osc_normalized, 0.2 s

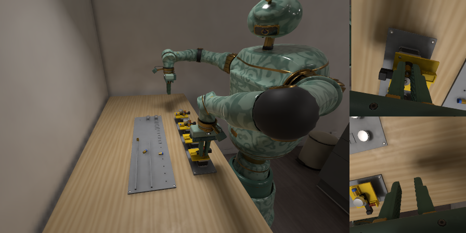R 430 -374 146, 0 0 -100, 1 -100 0, 22. L 361 137 65, 0 -1 -100, 100 0 0, 10. Base. Camera 567 620 495, -16 -87 -47, -99 17 1

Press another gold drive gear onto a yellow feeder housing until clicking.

[0.000, 0.000, 0.000, 0.000, 0.000, 0.000, 0.60, 0.000, 0.000, 0.019, 0.000, 0.000, 0.000, 1.00, 0.000, 0.000, 0.000]
